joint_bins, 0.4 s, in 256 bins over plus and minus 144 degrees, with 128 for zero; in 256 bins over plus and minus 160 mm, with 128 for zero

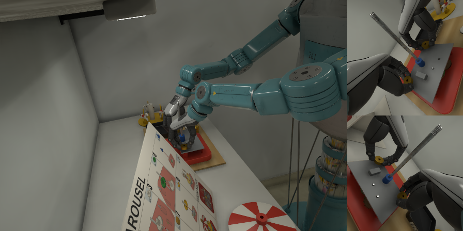R joints 51 23 -47 78 39 -62 10, 597 -134 881, 0 -1 -100, 89 45 -1, 18, tips 16 30 124, 23 63 125, 6 63 125. L joints 76 10 -92 70 45 -52 52, 582 -11 883, -1 0 -100, -93 38 1, 18, tips 15 -30 124, 24 -63 125, 7 -64 126. Torso joints 346. Base. Camera 624 678 1338, -3 -90 -44, -99 9 -13

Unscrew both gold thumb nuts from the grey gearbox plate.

137 125 126 107 159 124 77 8 128 128 128 128 128 128 128 128 128 126 117 132 119 118 106 157 9 128 128 128 128 128 128 128 128 128 128 128 128 128
